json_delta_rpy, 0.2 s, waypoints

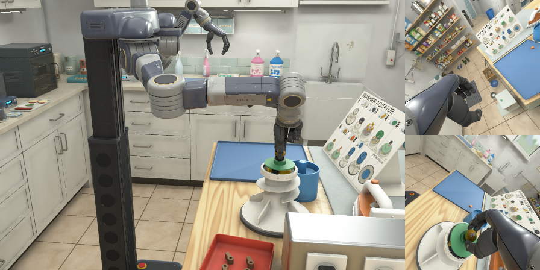R 517 -337 220, 0 -1 -100, 12 99 -1, 23, tips 14 28 124, 24 66 125, 6 66 125, -10 40 59, -21 40 53. L 281 421 406, 0 0 -100, -100 0 0, 40, tips 15 -19 124, 21 -74 125, 4 -75 125, -12 -75 122, -27 -77 109. Base. Camera 399 -1359 635, -10 94 -34, 99 10 0

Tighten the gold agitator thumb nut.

{"right": {"position": {"x": 0.0, "y": -1.0, "z": -0.5}, "rotation": {"roll": 0.0, "pitch": 0.0, "yaw": -25.5}, "grip": 0.08, "thumb": {"thumb_x": 2.5, "thumb_y": 15.8, "thumb_z": -3.9}, "index": {"index_x": -1.9, "index_y": -9.0, "index_z": -2.0}, "middle": {"middle_x": 0.0, "middle_y": -8.0, "middle_z": -3.0}, "ring": {"ring_x": -0.1, "ring_y": 0.9, "ring_z": -1.6}, "little": {"little_x": 0.2, "little_y": 0.6, "little_z": -0.7}}, "left": {"position": {"x": 0.2, "y": -0.4, "z": 0.0}, "thumb": {"thumb_x": 0.1, "thumb_y": 0.3, "thumb_z": 0.0}, "index": {"index_x": 0.0, "index_y": 0.8, "index_z": 0.3}, "middle": {"middle_x": 0.0, "middle_y": -0.6, "middle_z": -0.3}, "ring": {"ring_x": 0.0, "ring_y": 0.2, "ring_z": 0.0}, "little": {"little_x": 0.2, "little_y": -0.4, "little_z": 0.0}}, "base": {"forward": -0.1, "left": -0.1, "turn_left": 0.0}}
